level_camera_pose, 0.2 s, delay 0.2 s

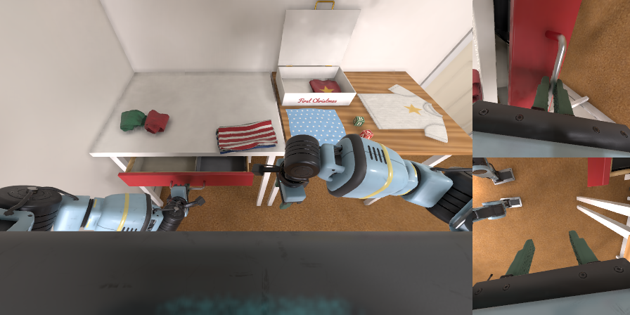R 136 517 224, 0 100 3, -7 -3 100, 60. L -206 700 333, 0 60 80, 0 80 -60, 10. Base. Head 0 55. Camera 737, 0 82 57, 100 0 0
R534629306500600503493497600060 L449675333500560580500580440010 B500500500 E500500

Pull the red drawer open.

L449675322500561579499579439000 E500499
